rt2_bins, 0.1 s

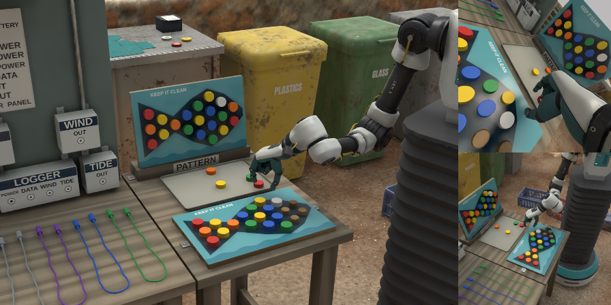R 372 -424 61, 1 -11 -99, 25 -96 10, 27, tips 16 18 125, 15 77 126, 7 43 74, -10 40 66, -21 39 60. Base. Camera 1484 490 850, -65 -62 -44, -69 72 1

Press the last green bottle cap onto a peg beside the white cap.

0 120 114 128 131 131 134 183 128 128 128 128 128 128 128 128 128 128 128 128 128 128 128 128 128 128
